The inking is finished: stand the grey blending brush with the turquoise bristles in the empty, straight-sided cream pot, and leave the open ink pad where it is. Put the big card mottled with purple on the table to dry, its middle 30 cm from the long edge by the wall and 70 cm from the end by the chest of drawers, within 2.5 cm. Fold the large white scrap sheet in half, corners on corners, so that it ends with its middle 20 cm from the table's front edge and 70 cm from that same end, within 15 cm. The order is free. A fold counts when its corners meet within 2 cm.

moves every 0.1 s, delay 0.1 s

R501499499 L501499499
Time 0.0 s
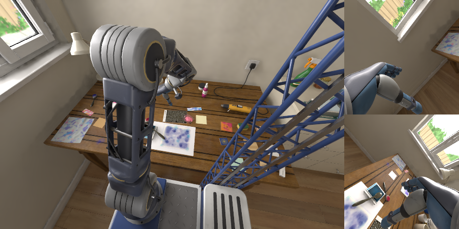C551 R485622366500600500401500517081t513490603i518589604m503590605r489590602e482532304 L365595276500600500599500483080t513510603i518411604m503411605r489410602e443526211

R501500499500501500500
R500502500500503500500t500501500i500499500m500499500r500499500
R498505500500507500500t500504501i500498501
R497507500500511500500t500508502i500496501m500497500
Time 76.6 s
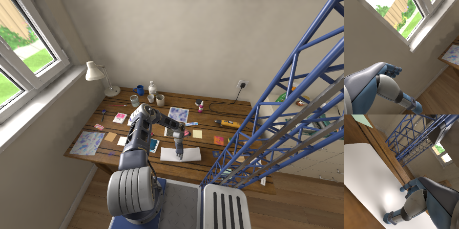C551 R518736349501600491503491400044t513498604i513572605m505536562r492534555e465631357 L368591278500600500599500483080t513510603i518411604m503411605r489410602e445522213

R500505497504500500500t500508501
R500504496504500500500t500508501
hold
Rt500509500
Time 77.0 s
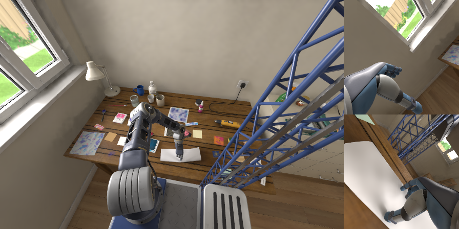C551 R518737349501600498503498400043t513500604i513575605m505536562r492534555e465628358 L368591279500600500599500483080t513510603i518411604m503411605r489410602e445522213

hold
Rt500509500
hold
hold
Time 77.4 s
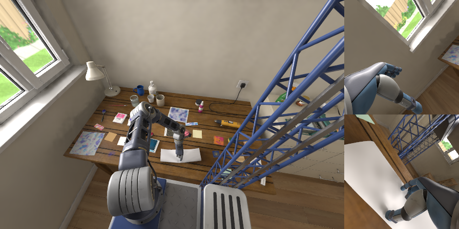C551 R517737349501600499503499400041t512503604i513576605m505536562r492534555e465628358 L368591278500600500599500483080t513510603i518411604m503411605r489410602e445522213

hold
Rt501507501
Rt501505501i500501500
R500502498497500500500t501504501
R500502498496500500500t501502501i500504500
R500501497496500500500t500501501
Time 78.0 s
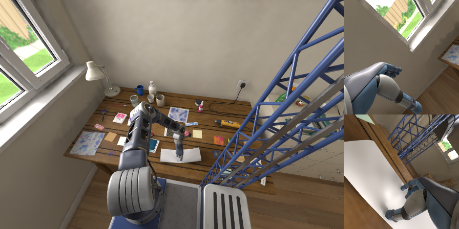C551 R518736349501600497503497400041t512503604i512576605m505536562r492534555e465629358 L368591278500600500599500483080t513510603i518411604m503411605r489410602e445522213

R500501497495500500500t501498501i500504500
R500501497495500500500t500498500
Rt501498500
R500504498500500501500
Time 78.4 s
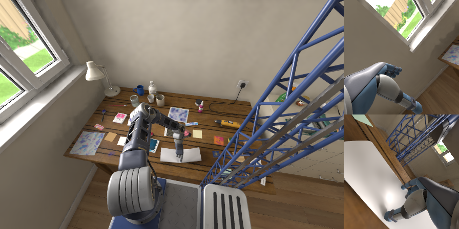C551 R517736348501600492503492400047t512500605i512581605m505536562r492534555e465630357 L368591279500600500599500483080t513510603i518411604m503411605r489410602e445522213

R500505498503500501500t501499500
R500505498504500500500
R500505498503500500500t501499500
hold
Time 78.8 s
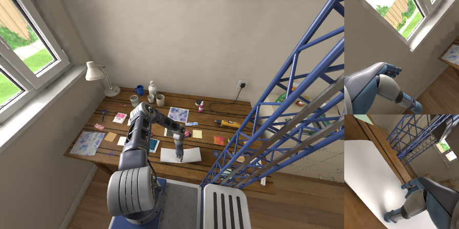C551 R518736348501600497503497400047t512499605i512581605m505536562r492534555e465628358 L368591279500600500599500483080t513510603i518411604m503411605r489410602e445522213

Rt501499500
R500503500
hold
hold
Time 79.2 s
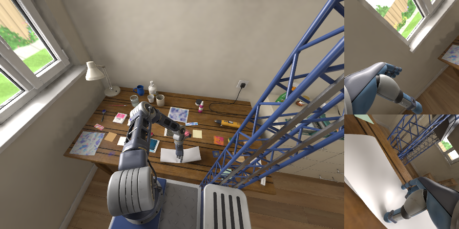C551 R517737348501600499503499400047t513499605i512581605m505536562r492534555e465628358 L368591279500600500599500483080t513510603i518411604m503411605r489410602e445522213

Rt501498499
hold
Ri501500500
hold
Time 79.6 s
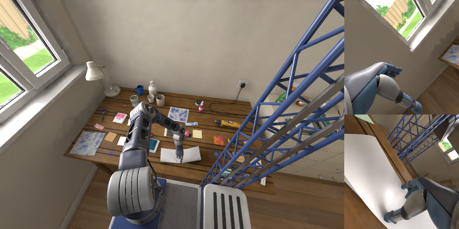C551 R517737348501600498503498400048t513499604i512581605m505536562r492534555e465628358 L368591279500600500599500483080t513510603i518411604m503411605r489410602e445522213

hold
hold
hold
R500499498t501499500
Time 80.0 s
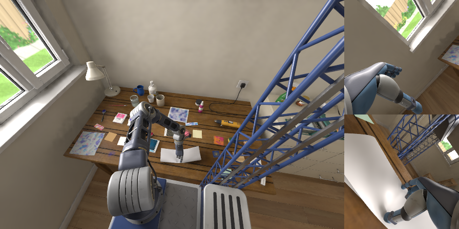C551 R517737348501600498503498400048t513498604i513581605m505536562r492534555e465628358 L368591279500600500599500483080t513510603i518411604m503411605r489410602e445522213

R500493497499501500500t502499500
R501486495498501500500t501499501
R501480494497501500500t499503501i499498501
R501478493495500500500t498505500m500500499
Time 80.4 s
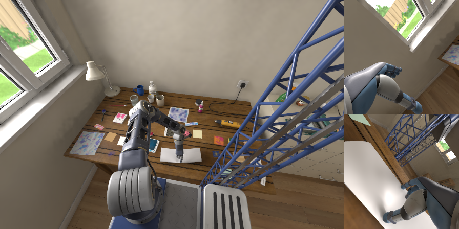C551 R517733346501600496502496400049t514497604i513581605m505536563r492534555e464626358 L368591278500600500599500483080t513510603i518411604m503411605r489410602e445522213

R501478492494500500500t499504500i500498500r500500499
R501479491494500500500t499503500i500497500m499500500r500500501
R501480489494500500500t500504500i500492499m500500501
R501482486494500500500t500504500i500491500r500500501
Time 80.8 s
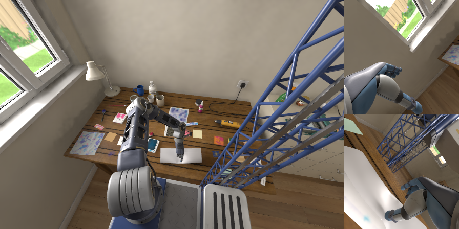C551 R518723342501599488502488401042t513502605i513577606m505536562r492534555e462621359 L368591278500600500599500483080t513510603i518411604m503411605r489410602e445522213

R500484485494500500500i500497500
R501488488495500500500t500503500i500497500
R501492491497500500500t500503500
R501496494t500503500
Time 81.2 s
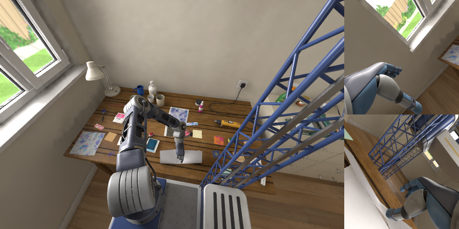C551 R518717337501598480502480402035t513506605i513570606m505536563r492534556e460618359 L368591278500600500599500483080t513510603i518411604m503411605r489410602e445522213

R501499498499500500500t500501500m500500499r500500499
Rt500501500i500499500
Ri500498500
Rt500501500
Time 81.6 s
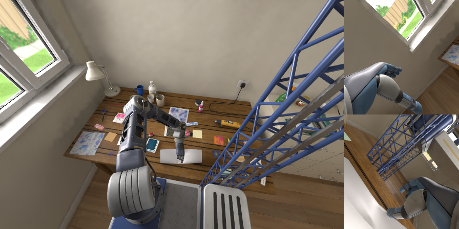C551 R517717336501598479502479402032t513508605i513569605m505537562r492534555e459618358 L368591278500600500599500483080t513510603i518411604m503411605r489410602e445522213

Ri500501500m500500501
hold
hold
hold
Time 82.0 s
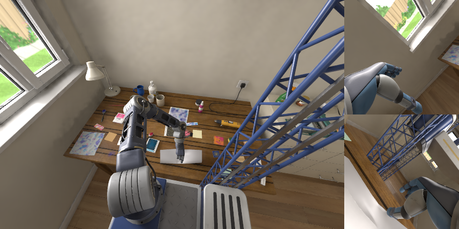C551 R517717336501598479502479402031t513509605i513569605m505536563r492534555e459618358 L368591278500600500599500483080t513510603i518411604m503411605r489410602e445522213

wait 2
R490501496t500501500i500499500m500500499
R479503493500501500500
R470506494t500505500i500495500
R467510496500501501500i500495500
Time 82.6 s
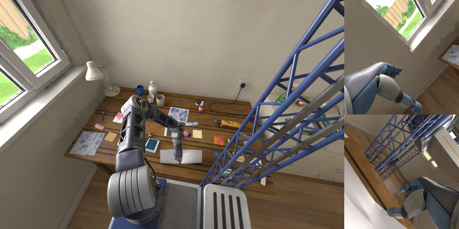C551 R513718335501598479501479402031t513509605i513569605m505537562r492534555e456618358 L368591278500600500599500483080t513510603i518411604m503411605r489410602e445522213

R477514507t500505500i500495500
R490517517500501500500t500504500i500496500m500500501
R498521520t500501500i500498500
R500524517t500501500i500498500m500500499
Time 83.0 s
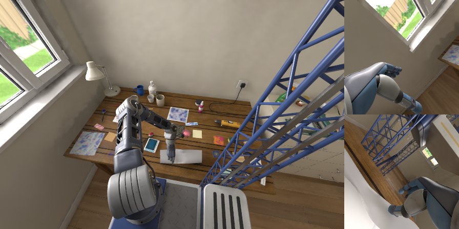C550 R501723339501598479501479402022t513515605i513563605m505536562r492534555e449620357 L366590279500600500599500484080t513510603i518411604m503411605r489410602e444521214

R501523512t500502500i500499500m499500500
R501520507t500501500i500498500
R501515502503500500500i500499500
R501509497506500500500t500499500i500501500
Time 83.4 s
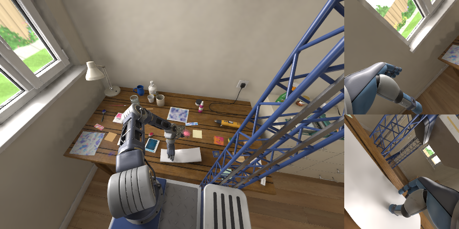C551 R503735344501598479500479402020t513516605i513561606m505536562r492534555e455631355 L368591278500600500599500483080t513510603i518411604m503411605r489410602e445522213

R501505495508500500500i500503500
R500505492509500501500t500498500
R500506492510500501500
R500506494510500500500t500499500
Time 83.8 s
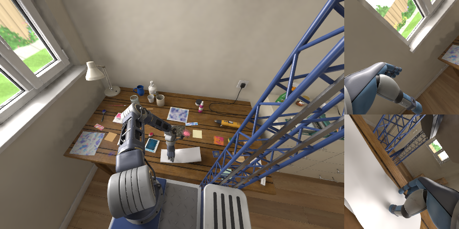C551 R503736343500600490500490400022t512515604i513562605m505536562r492534555e454628356 L368591279500600500599500483080t513510603i518411604m503411605r489410602e445522213

R500503495i499503500
R501499497499500500500
R501490497494500500500i499504500
R501480495490500500500
